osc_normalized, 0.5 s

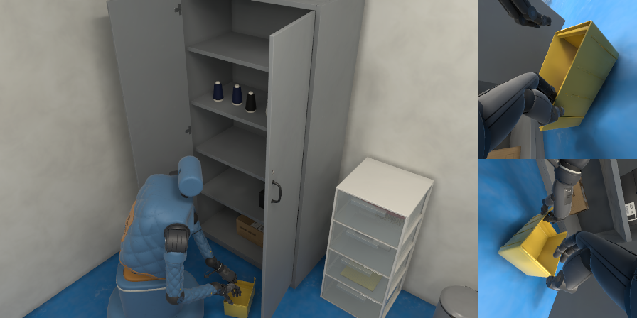R 465 -67 187, 40 -18 -90, 42 91 0, 42, tips 17 18 123, 26 76 125, 6 76 124, -15 76 121. L 468 125 109, 23 30 -92, -80 60 0, 0, tips 18 -39 122, 24 -54 125, 6 -50 123, -13 -46 119. Camera 350 -1683 2194, 8 84 -54, 99 -10 -1

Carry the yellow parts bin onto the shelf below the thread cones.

[0.055, 0.033, -0.433, -0.031, -0.070, 0.114, 0.42, 0.001, 0.019, 0.000, -0.004, -0.041, 0.000, 0.000, -0.049, 0.000, 0.004, -0.050, 0.000, 0.000, 0.000, 0.000, 0.000, 0.000, 0.000, 1.00, 0.000, 0.000, 0.000, 0.000, 0.000, 0.000, 0.000, 0.000, 0.000, 0.001, 0.006, -0.003]
